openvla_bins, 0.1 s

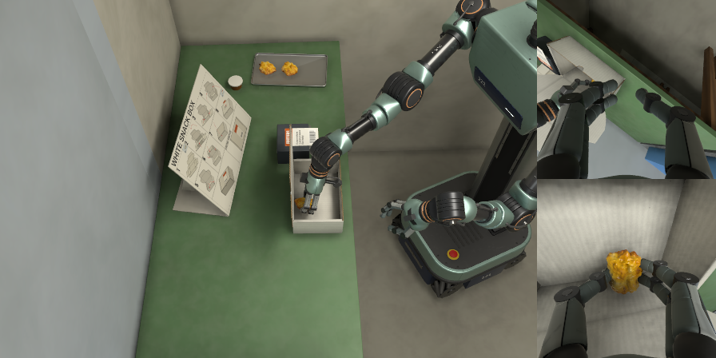R 122 79 1793, -19 67 71, 0 73 -69, 32, tips 0 -26 145, 12 24 146, -12 22 146. L 358 124 1644, -49 22 84, 31 95 -6, 25, tips 0 22 145, 12 -20 147, -12 -20 147. Base. Camera 2368, -6 -55 -83

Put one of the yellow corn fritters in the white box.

129 131 132 127 127 129 35 128 128 128 128 128 128 128 128 128 128 128 128 128 128 128 50 128 128 128 128 128 128 128 128 128 128 128 128
